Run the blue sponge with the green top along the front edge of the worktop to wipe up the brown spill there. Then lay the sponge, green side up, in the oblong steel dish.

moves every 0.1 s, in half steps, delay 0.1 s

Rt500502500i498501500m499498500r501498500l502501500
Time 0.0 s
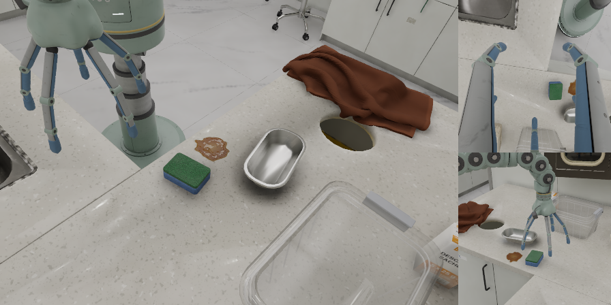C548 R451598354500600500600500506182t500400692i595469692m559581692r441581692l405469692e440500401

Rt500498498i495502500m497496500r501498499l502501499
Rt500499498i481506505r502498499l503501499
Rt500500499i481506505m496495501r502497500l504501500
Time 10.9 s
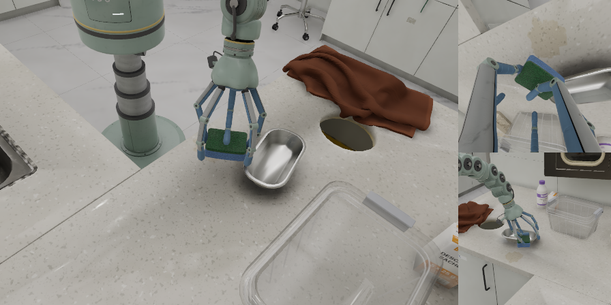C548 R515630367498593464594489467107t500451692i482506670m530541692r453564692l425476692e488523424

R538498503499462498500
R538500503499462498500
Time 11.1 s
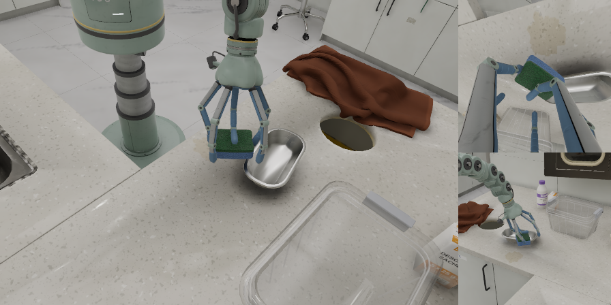C548 R519629368503593464597490480107t500451692i482506670m530541692r453564692l425476692e488523424

R537500502502464499500
R535502503502464499500
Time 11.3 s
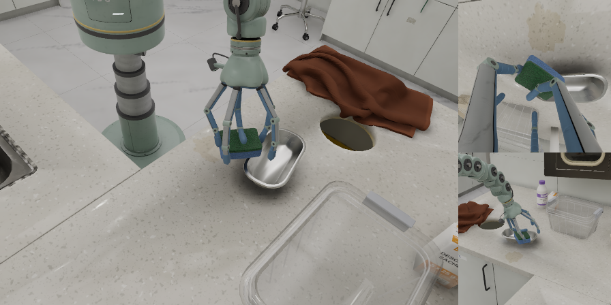C548 R524629368508593465599489494107t500451692i482506670m530541692r453564692l425476692e487524424

R538502503499462498500
R538502503499462498500
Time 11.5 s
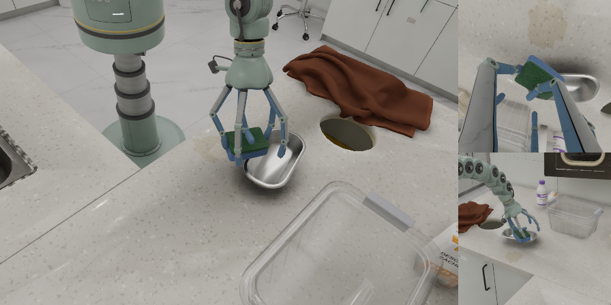C548 R528630368512593467599489507107t500451692i482506670m530541692r453564692l425476692e486525423

R537502502500462500500
R537504502502462499500
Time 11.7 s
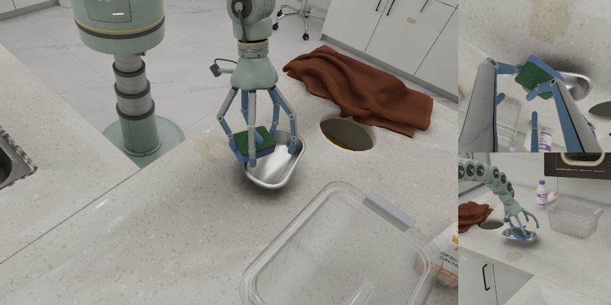C548 R532630369517593468597489520107t500451692i482506670m530541692r453564692l425476692e485527422

R538502501501462497500
R538506503502462499500
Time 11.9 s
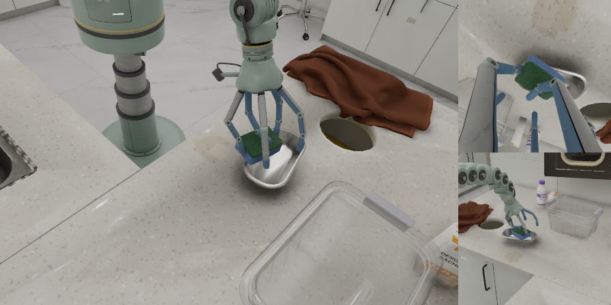C548 R536630369521594472594489534107t500451692i482506670m530541692r453564692l425476692e484530420

R538500501499462498500
R538504503499462498500
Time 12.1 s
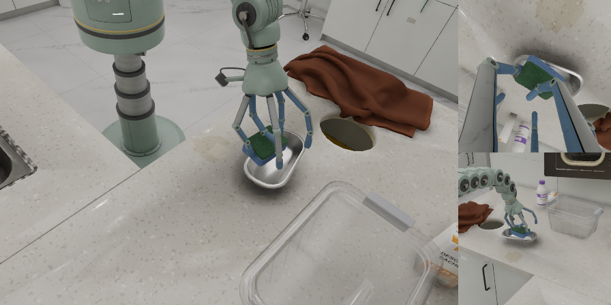C548 R541630370525594475588489546107t500451692i482506670m530541692r453564692l425476692e483535419

R534502501499464498500e517524489
R532504502500468500500e521516492
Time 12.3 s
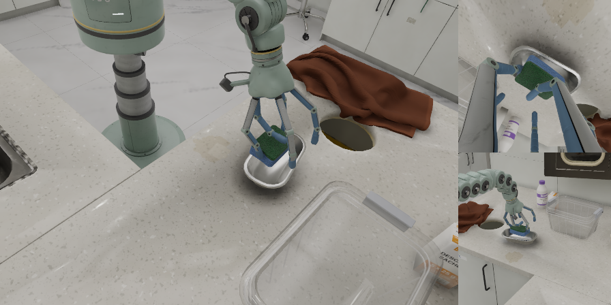C548 R545631370528594479581489558107t500451692i482506670m530541692r453564692l425476692e483540418

R522498500497480499500
hold
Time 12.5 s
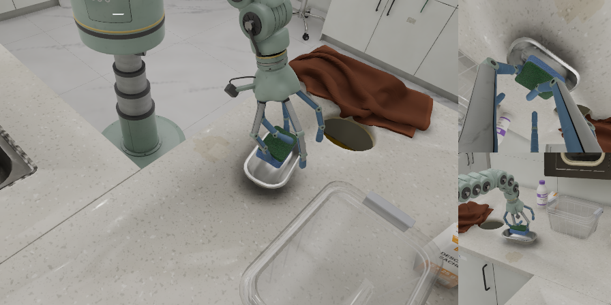C548 R548631370531593482574489566107t500451692i482506670m530541692r453564692l425476692e485542417

R501502502500498500500
hold
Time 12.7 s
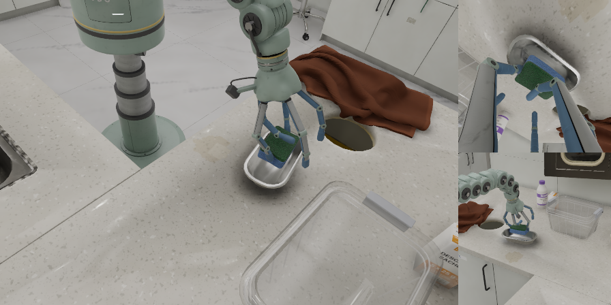C548 R548631370531593482573489568107t500451692i482506670m530541692r453564692l425476692e485542417

hold
hold
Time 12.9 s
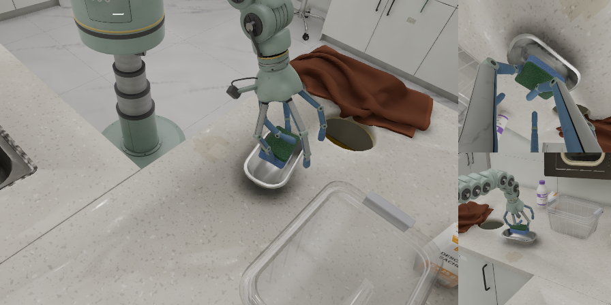C548 R549631370531593482573489568107t500451692i482506670m530541692r453564692l425476692e486543417

hold
hold
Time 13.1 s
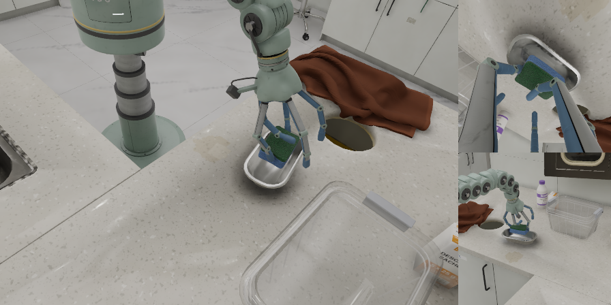C548 R549631370531593482573489568107t500451692i482506670m530541692r453564692l425476692e486543417

hold
hold
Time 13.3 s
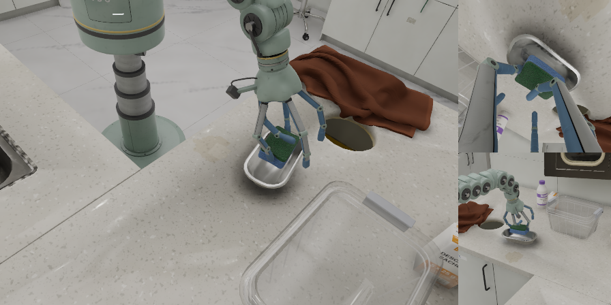C548 R549631370531593482573489568107t500451692i482506670m530541692r453564692l425476692e486543417

R497518499e505498497
R497536499e508508498
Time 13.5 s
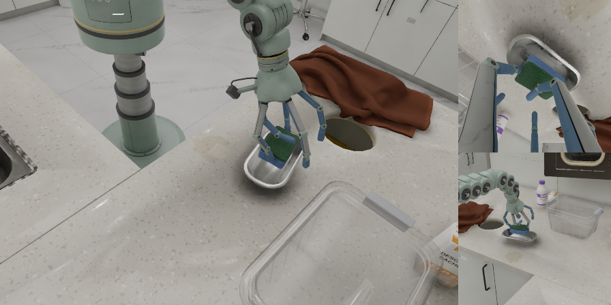C548 R549631370531593482573489568107t500451692i482506670m530541692r453564692l425476692e486543417

R499544498e511512499
R501544497e516518501
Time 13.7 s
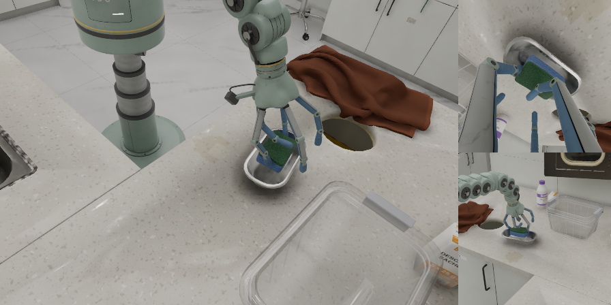C548 R548636370531593482573489568107t500451692i482506670m530541692r453564692l425476692e486543416

R499544498e514522502
R499538498e513522503
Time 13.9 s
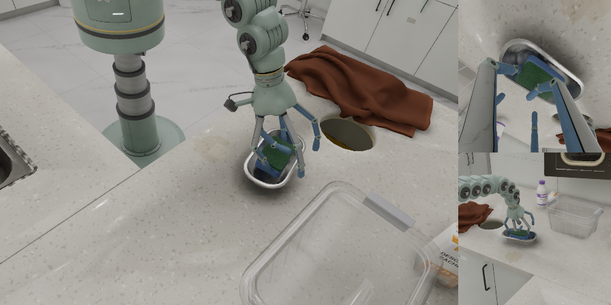C548 R548641370531593482573489568107t500451692i482506670m530541692r453564692l425476692e488546416

R498524501e508512503
Re505502502
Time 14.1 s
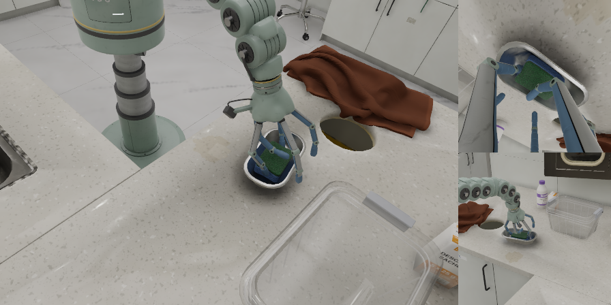C548 R548644370531593482573489568107t500451692i482506670m530541692r453564692l425476692e489548417

hold
R500502500500498500500
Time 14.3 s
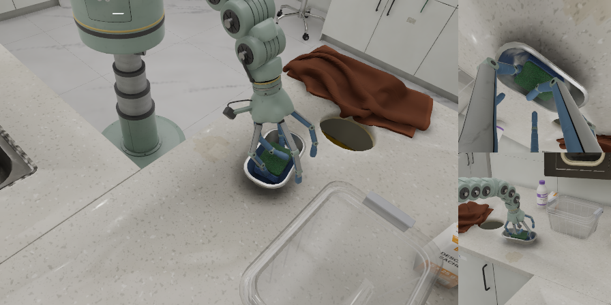C548 R548645370531593482573489568107t500451692i482506670m530541692r453564692l425476692e489549417

hold
hold
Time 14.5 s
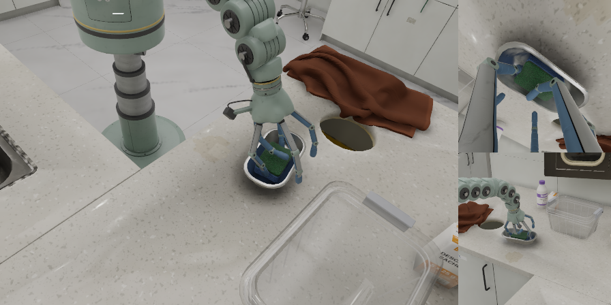C548 R548645370531593482572489568107t500451692i482506670m530541692r453564692l425476692e489549417

hold
Rt500484500m509512500
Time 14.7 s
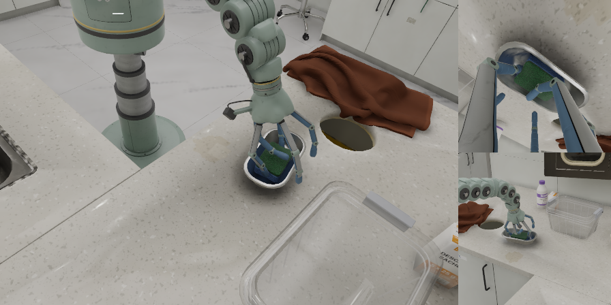C548 R548645370531593482572489568107t500451692i482506670m530541692r453564692l425476692e489549417

R500500500
Rt500487499
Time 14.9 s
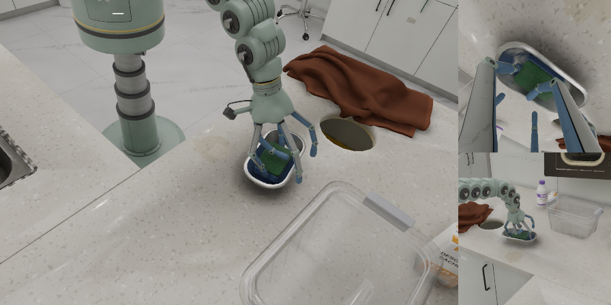C548 R548645370531593482572489568117t500443692i482506670m533546692r453564692l425476692e489549417

hold
hold
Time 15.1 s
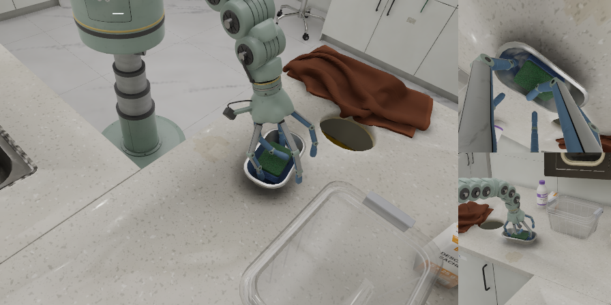C548 R548645370531593482572489568127t500435692i482506670m538552692r453564692l425476692e489549417

hold
hold
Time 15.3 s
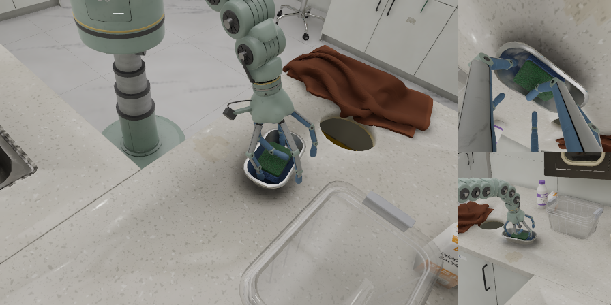C548 R548645370531593482572489568127t500435691i482506670m538552692r453564692l425476692e489549417

hold
hold
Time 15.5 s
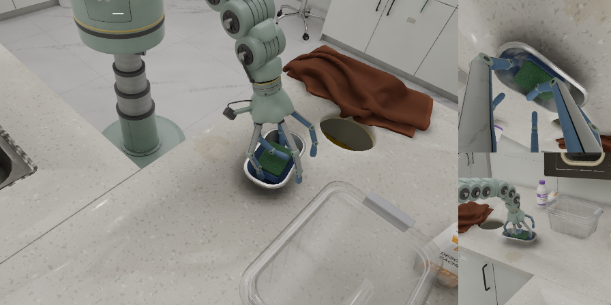C548 R548645370531593482572489568127t500435691i482506670m538552692r453564692l425476692e489549417

hold
hold
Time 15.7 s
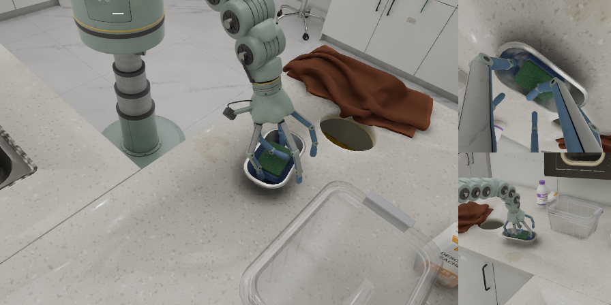C548 R548645370531593482572489568127t500435691i482506670m538553692r453564692l425476692e489549417

hold
R503500501
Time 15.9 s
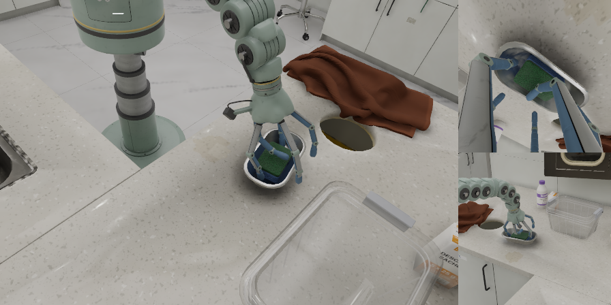C548 R548645370531593482572489568127t500435691i482506670m538553692r453564692l425476692e489549417

hold
hold
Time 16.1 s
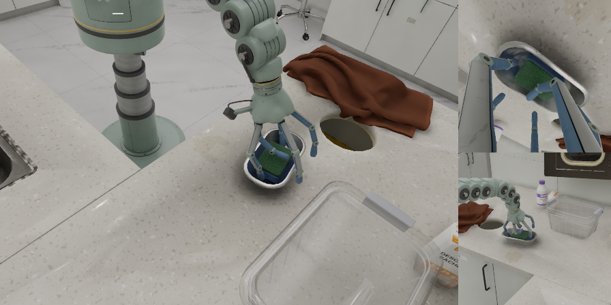C548 R548645370531593482572489568127t500435691i482506670m538553692r453564692l425476692e489549417

hold
R499476498e505466497
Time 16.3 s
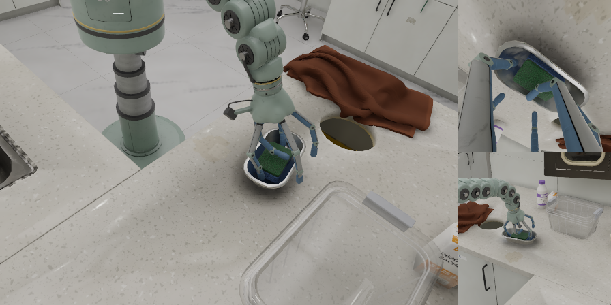C548 R548645370531593482572489568127t500435691i482506670m538553692r453564692l425476692e489549417

R498452501e513430498
R498424501
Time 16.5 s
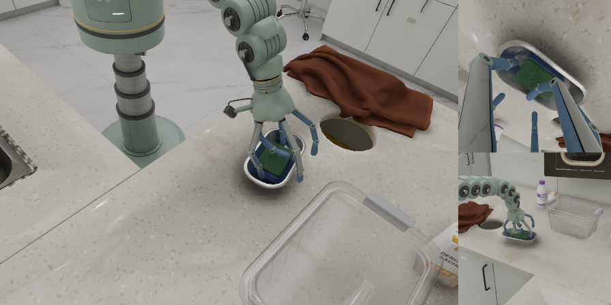C548 R548642370531593482572489568127t500435691i482506670m538553692r453564692l425476692e490547417

R496416506
R484414522
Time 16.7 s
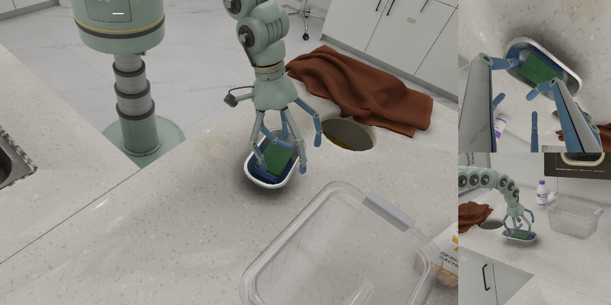C548 R548633370532593482572489568127t500435691i482506670m538553692r453564692l425476692e491537417

R470418538
R456428551
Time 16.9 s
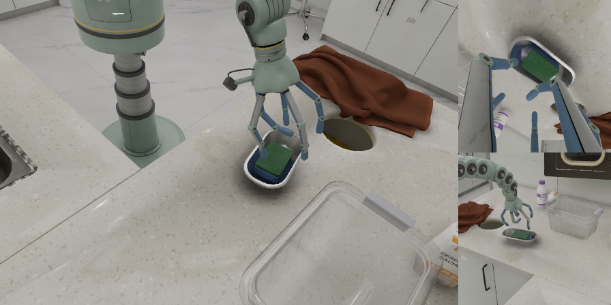C548 R546625373532593482572489568127t500435691i482506670m538553692r453564692l425476692e490526418

R450440557
R456456547
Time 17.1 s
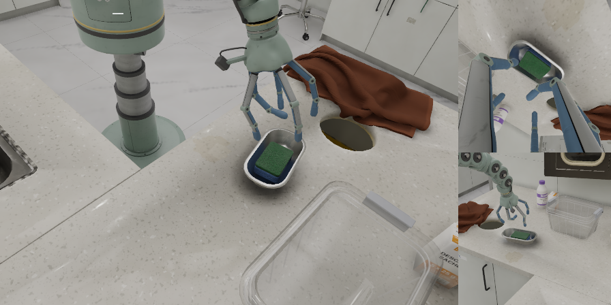C548 R541617379532593481572489568127t500435691i482506670m538553692r453564692l425476692e488514422

R469470536
R485486519
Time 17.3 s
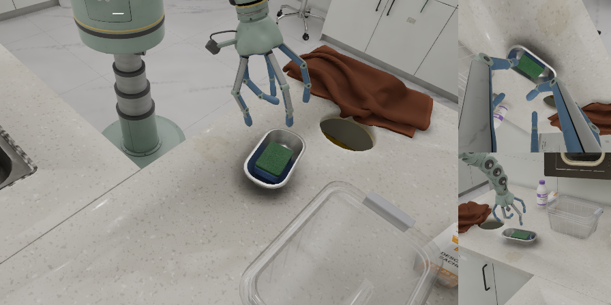C548 R536613383532593481572489568127t500435691i482506670m538553692r453564692l425476692e487506427

hold
R499502503
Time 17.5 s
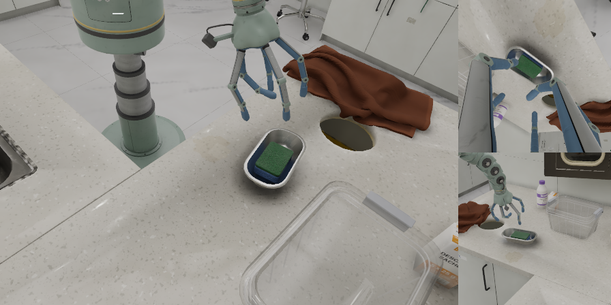C548 R535612385532593482572489568127t500435691i482506670m538553692r453564692l425476692e486502429

hold
hold
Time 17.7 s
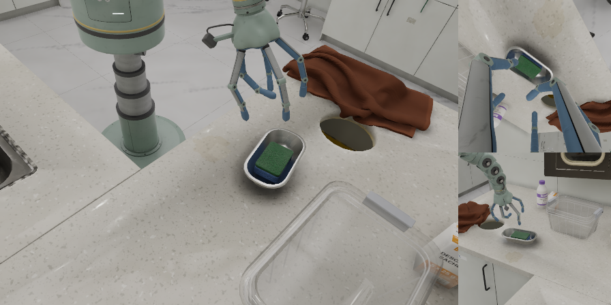C548 R535612385531593482572489568127t500435691i482506670m538553692r453564692l425476692e486502429

hold
hold
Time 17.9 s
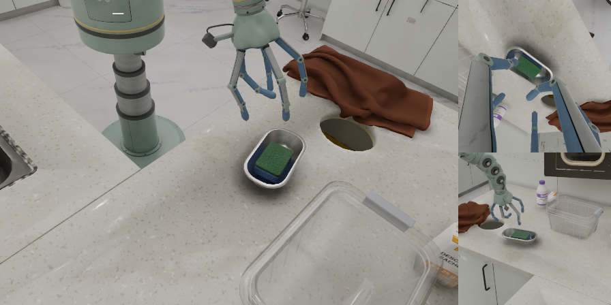C548 R535612385531593482572489568127t500435691i482506670m538553692r453564692l425476692e486502429

hold
hold
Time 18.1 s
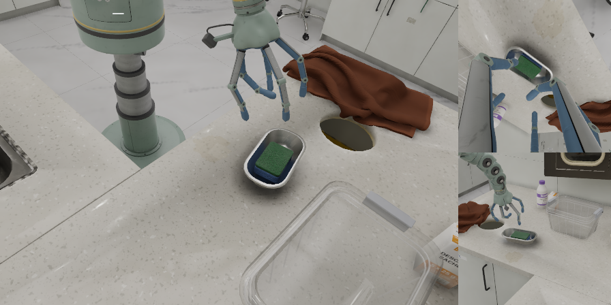C548 R535612385531593482572489568127t500435691i482506670m538553692r453564692l425476692e486503429

hold
hold
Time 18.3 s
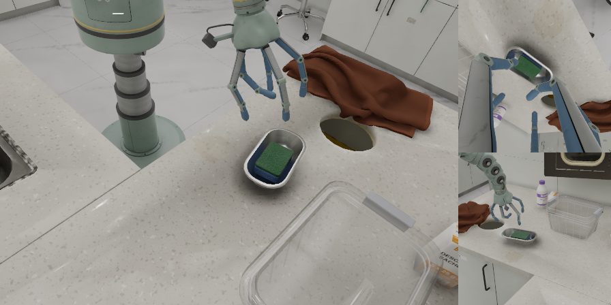C548 R535612385531593482572489568127t500435691i482506670m538553692r453564692l425476692e486503429

hold
hold
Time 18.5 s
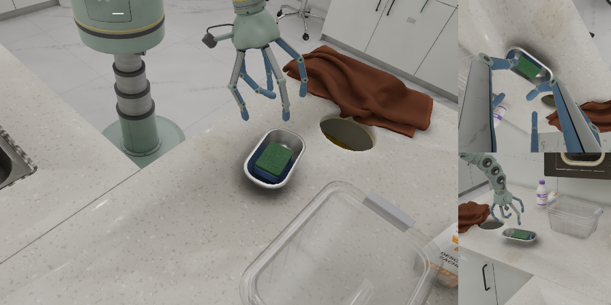C548 R535612385531593482572489568127t500435691i482506670m538553692r453564692l425476692e486503429

hold
hold
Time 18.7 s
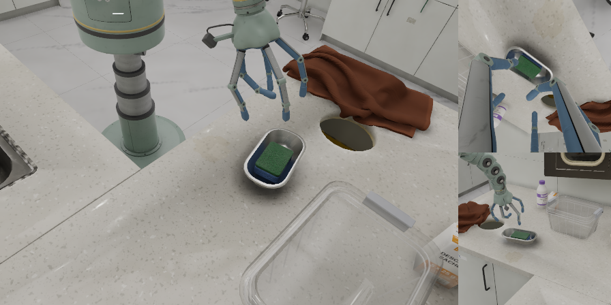C548 R535612385531593482572489568127t500435691i482506670m538553692r453564692l425476692e486503429

hold
hold
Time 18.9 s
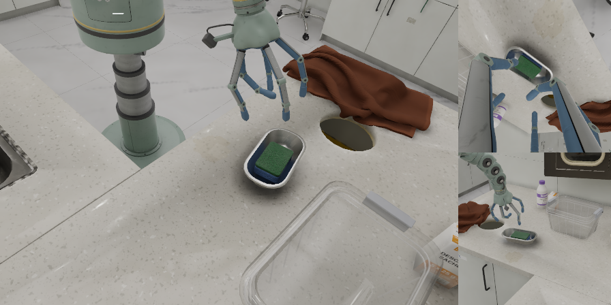C548 R535612385531593482572489568127t500435691i482506670m538553692r453564692l425476692e486503429

done
